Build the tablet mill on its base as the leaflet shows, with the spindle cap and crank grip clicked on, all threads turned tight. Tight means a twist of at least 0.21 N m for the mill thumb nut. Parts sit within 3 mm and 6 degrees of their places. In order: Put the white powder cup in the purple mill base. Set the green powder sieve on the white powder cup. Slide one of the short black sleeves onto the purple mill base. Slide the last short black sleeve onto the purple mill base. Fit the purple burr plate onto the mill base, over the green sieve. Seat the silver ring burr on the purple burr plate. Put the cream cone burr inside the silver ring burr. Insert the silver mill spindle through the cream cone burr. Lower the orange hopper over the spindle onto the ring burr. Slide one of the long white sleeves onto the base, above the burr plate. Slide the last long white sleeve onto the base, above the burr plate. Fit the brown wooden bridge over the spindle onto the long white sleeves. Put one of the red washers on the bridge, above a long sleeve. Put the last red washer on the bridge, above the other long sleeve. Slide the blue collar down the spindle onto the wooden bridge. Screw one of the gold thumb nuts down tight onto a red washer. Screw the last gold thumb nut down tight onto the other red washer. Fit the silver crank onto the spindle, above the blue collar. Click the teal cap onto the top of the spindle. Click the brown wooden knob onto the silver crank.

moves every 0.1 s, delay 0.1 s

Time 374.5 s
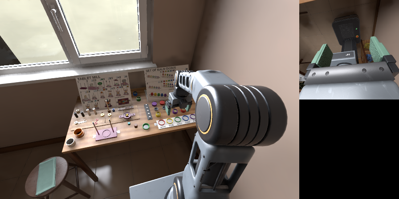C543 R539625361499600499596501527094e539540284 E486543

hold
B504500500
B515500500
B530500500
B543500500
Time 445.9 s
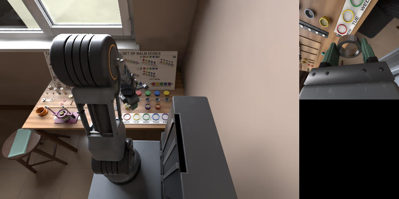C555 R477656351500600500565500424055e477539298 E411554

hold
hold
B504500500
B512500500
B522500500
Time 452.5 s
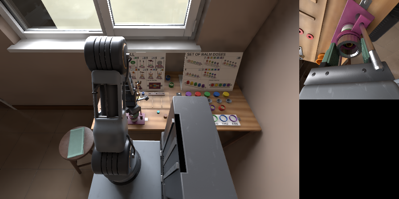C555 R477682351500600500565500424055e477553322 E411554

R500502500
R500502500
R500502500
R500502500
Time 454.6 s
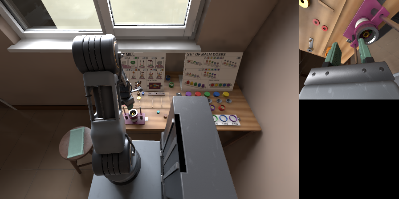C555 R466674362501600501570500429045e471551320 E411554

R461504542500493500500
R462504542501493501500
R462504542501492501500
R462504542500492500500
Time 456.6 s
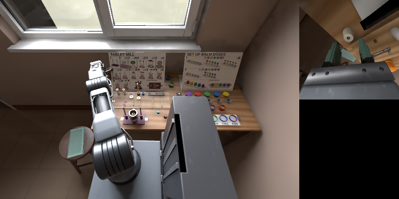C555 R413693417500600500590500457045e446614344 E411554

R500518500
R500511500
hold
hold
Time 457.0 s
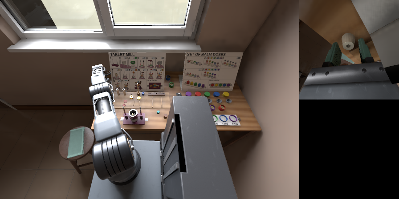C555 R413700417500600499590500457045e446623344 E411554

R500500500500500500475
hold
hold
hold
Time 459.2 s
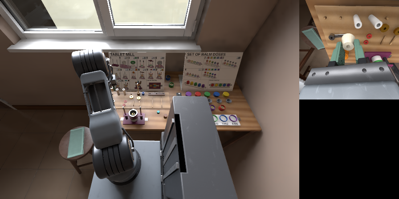C555 R437674393500600500597500526026e457568333 E411554

R534485464499470499500
R534485464500469499500
R535484464500469499500
R535484464499470499500
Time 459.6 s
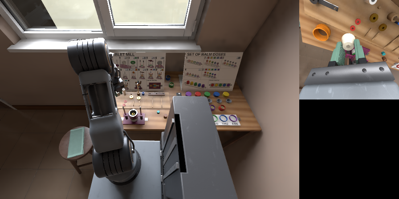C555 R452668378500600501576500565026e465554323 E411554

R534485464499470499500
R534487464499470500500
R533493465499470500500
R532504468499472499500
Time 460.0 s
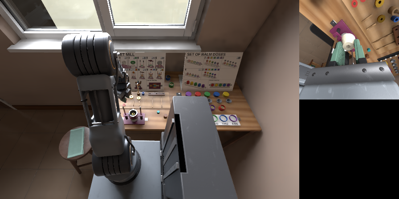C555 R467661363499600501541500591026e473545311 E411554

R526519474499477499500
R518535482499484499500
R510539490500491500500
R504532496
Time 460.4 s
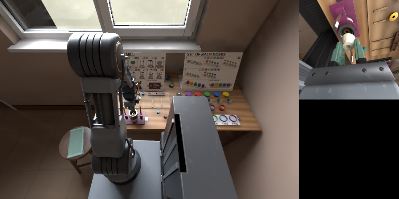C555 R478669352500600500508500600026e478545311 E411554

R502519499
hold
hold
hold
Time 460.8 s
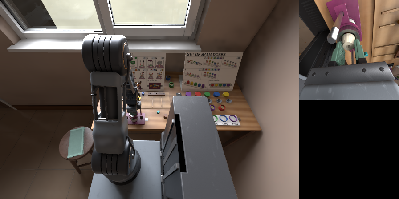C555 R479678351500600500505500600026e479550318 E411554

hold
R499501500
R499503500
R500504500
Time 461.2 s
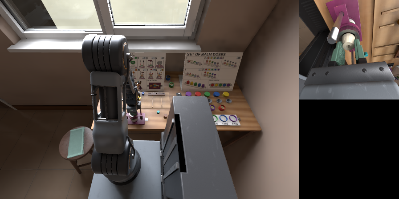C555 R479678351500600500505500600026e479550318 E411554

R500504500
R500504500
R500504500
R500503500
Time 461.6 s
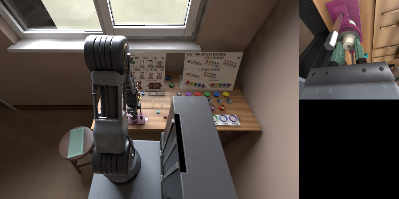C555 R479680351500600500505500600026e479551320 E411554

hold
hold
R500501500500501500511
hold
hold
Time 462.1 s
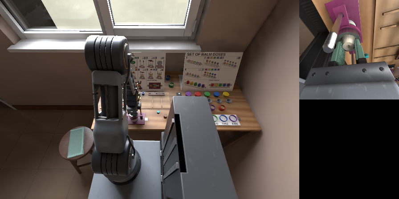C555 R479681351500600500506500600026e479551321 E411554

hold
hold
hold
R500494500500500500488
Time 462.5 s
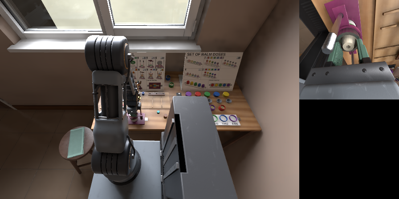C555 R479681351500600500506500600037e479552321 E411554

R500483501
R500477510500502500500
R501479524500506500500
R502483538499509500500
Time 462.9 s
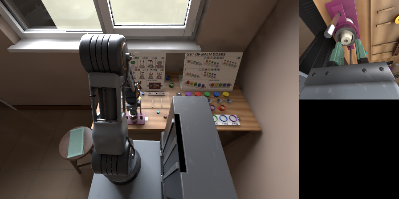C555 R479674354500600500508500600026e478548317 E411554

R502485547499511500500
R502486551500512500500
R502486553501513500500
R502487553500513500500
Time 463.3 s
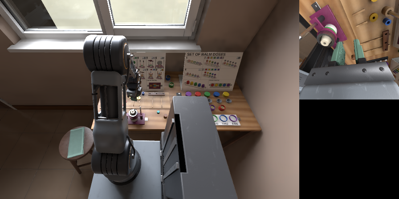C555 R479667374500600500525501597025e478551320 E411554

R502487553500513500500
R502487551500512499500
R502488547501511499500
R502495536501509500500
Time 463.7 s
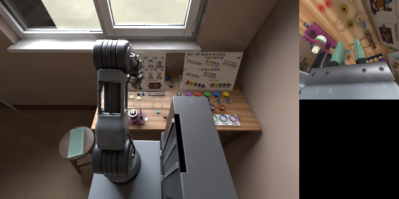C555 R479662396500600499542501591025e478559329 E411554

R502505522501506500500
R501509511
hold
hold
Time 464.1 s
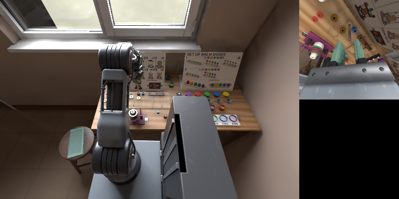C555 R479663405500600500549500587025e479565334 E411554

hold
hold
R500507500
R501515500
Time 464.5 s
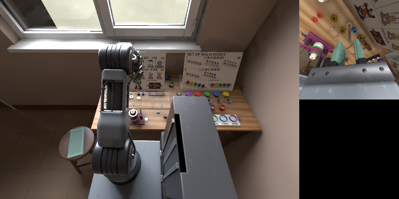C555 R479663405500600500548500587025e479566335 E411554

R501521501
R501521501500501501500
R500519500
R500514499
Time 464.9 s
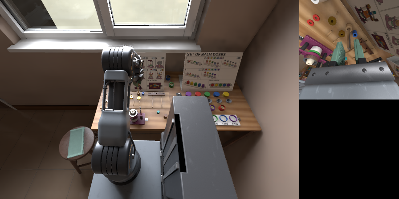C555 R480671405500600500549500587025e479570337 E411554

R499507500
hold
R500500500
R500500500500500500475
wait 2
R500500499
hold
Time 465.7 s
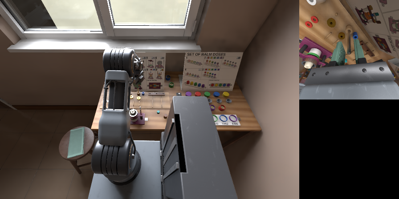C555 R480675405499600500549500587025e479572339 E411554

hold
hold
hold
hold
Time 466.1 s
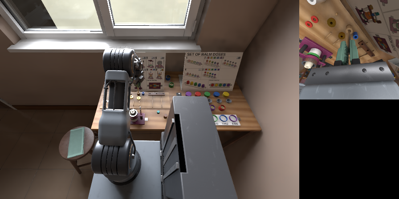C555 R480675405499600500549500587008e479572339 E411554

hold
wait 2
R500489500
R500478500
R500470498
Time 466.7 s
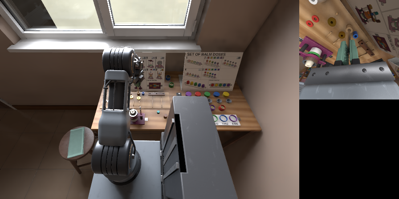C555 R480672405499600500549500587007e479571338 E411554

R499470493
R498474479
R496480464
R495482454
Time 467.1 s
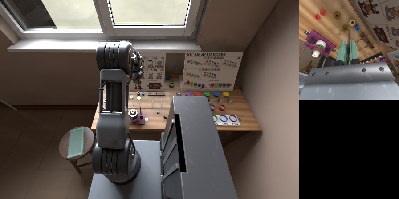C555 R479660399499600500549500587007e479562331 E411554

R495483450
R495484449499499500500
R495484449
R495484449
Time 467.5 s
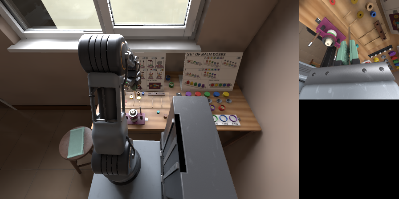C555 R478653378499600500549500587007e478548316 E411554

R496484449
R496486453
R496490459
R497499472
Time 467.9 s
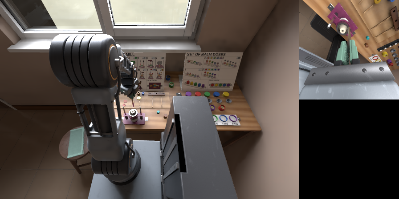C555 R477647357499600500549500587007e477539298 E411554

R498507484
R499507494
hold
hold
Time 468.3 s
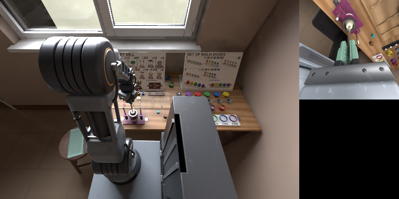C555 R476649351499600500549501587007e477537293 E411554

hold
hold
R500502500
R500504501
R500506501
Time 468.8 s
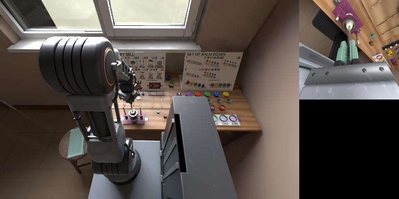C555 R476649351499600500549501587007e477537293 E411554

R500505501
R500505500
R500505499
R500505500
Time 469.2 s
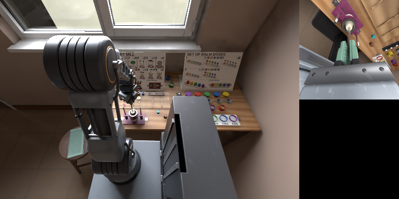C555 R476651351499600500549501587007e477538295 E411554

R500505500
R500505500
R500505499
R500505500
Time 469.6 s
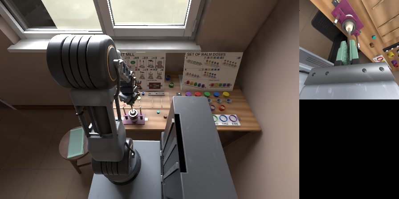C555 R476654351500600500549501587007e477539297 E411554

R500505500
R500505500
R500505500
R500505500
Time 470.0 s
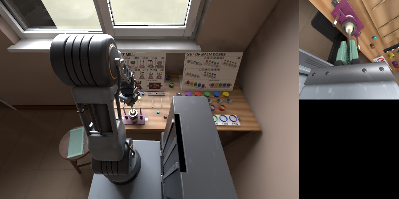C555 R476656351500600500549501587007e477539299 E411554

R500505500
R500505500
R500505500
R500505500
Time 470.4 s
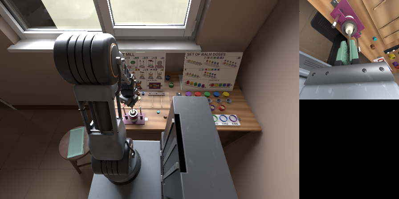C555 R476658351500600500549500587007e477540301 E411554

R500505500
R500503500
hold
R500500500
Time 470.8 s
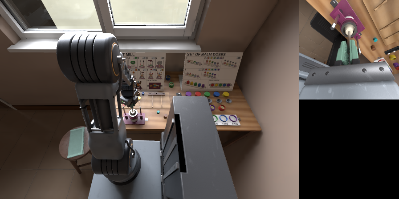C555 R476660351500600500549501587007e477541303 E411554

hold
hold
hold
hold
hold
R500500500500500500510
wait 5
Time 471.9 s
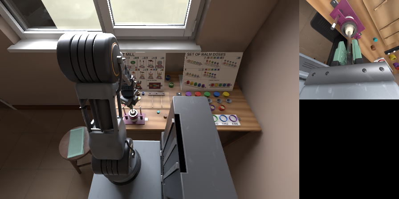C555 R476660351500600500549501587017e477541303 E411554

R499496500
R499485500
R497477500499501499540
R492477502497505497540
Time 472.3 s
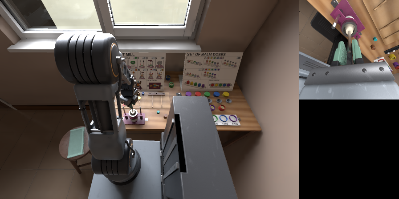C555 R476659351500600500549501587017e477540300 E411554

R482487505493509495540
R469502508487515492540
R459515510484519489540
R455522512482521487540
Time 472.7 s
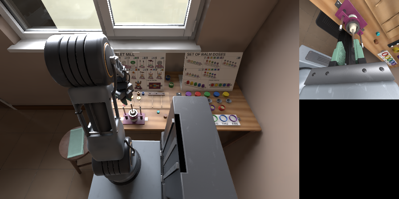C555 R471651352505600492557504582024e473540301 E411554

R454525511482522487538
R454526511482522487500
R454528511483522488500
R455530511483521489500
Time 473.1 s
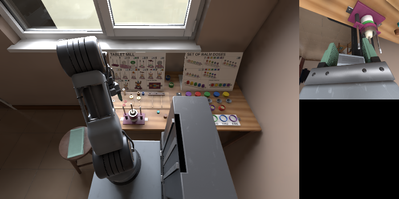C555 R449661357519590460583508556065e460555322 E411554

R458533510484520490500
R464538509487517491500
R473540507490513493500
R485535504494507497500
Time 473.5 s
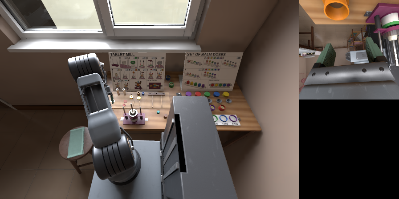C555 R431675361518575436596502529076e448580337 E411554

R494524502498503499500
R499511500
R500504500
hold
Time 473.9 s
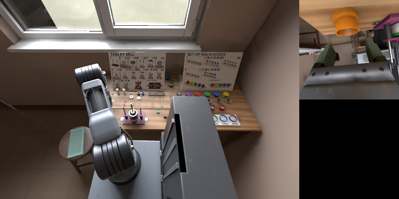C555 R427685362517570431597499523076e445592341 E411554

hold
R500507500
R500515500
R500521500
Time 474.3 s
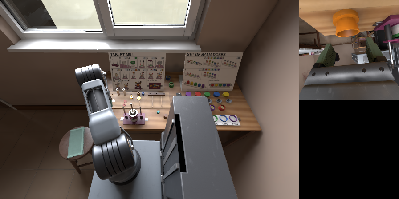C555 R427686362516570431597500523076e445593341 E411554

R500522500
R500520500
R500515500
R500508500
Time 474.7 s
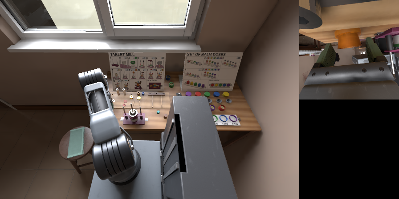C555 R427696362517570431597500523076e445601342 E411554

hold
hold
R500500500500500501476
hold
